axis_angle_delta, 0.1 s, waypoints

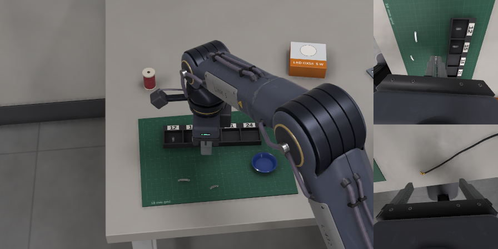R 441 61 133, 0 0 -100, 0 -100 0, 110. L 500 452 42, 0 0 -100, 100 -8 0, 4. Camera -237 492 987, 64 0 -77, -3 -100 -2

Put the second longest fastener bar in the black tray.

right position: 0.0 0.0 0.0; rotation: 0.81 -0.57 -0.11 0.1
left position: 4.8 -4.8 -0.4; rotation: -0.05 -0.02 1.00 3.9; gripper: 0.0
